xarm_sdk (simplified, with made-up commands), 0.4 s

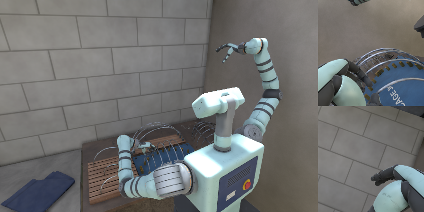R 378 -352 687, 62 35 -70, 78 -28 55, 81, tips 13 -10 103, 18 89 104, 3 90 105. L 464 78 94, -19 -41 -89, 20 87 -45, 7, tips 15 -25 90, 15 -54 91, 6 -36 58. Base. Camera -331 513 827, 78 -48 -40, -53 -85 0
right.set_servo_cartesian([378.1, -352.2, 687.2, 141.7, -26.7, 89.6])
right.set_gripper_position(850)
right.move_thumb(12.6, -10.3, 103.3)
right.move_index(17.8, 89.0, 104.3)
right.move_middle(3.4, 89.7, 105.3)
left.set_servo_cartesian([464.0, 78.2, 94.3, -153.2, -5.0, 164.6])
left.set_gripper_position(72)
left.move_thumb(14.8, -25.5, 90.1)
left.move_index(14.9, -53.6, 91.1)
left.move_middle(5.8, -36.1, 58.0)
base.move(0.0, 0.0, 0.0)

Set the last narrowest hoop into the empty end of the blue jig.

right.set_servo_cartesian([378.1, -352.1, 687.2, 141.6, -26.6, 89.6])
left.set_servo_cartesian([471.0, 103.5, 115.8, -155.6, -5.3, 175.6])
left.set_gripper_position(65)
left.move_thumb(14.8, -26.1, 91.0)
left.move_index(14.7, -53.1, 91.7)
left.move_middle(4.8, -36.1, 62.0)
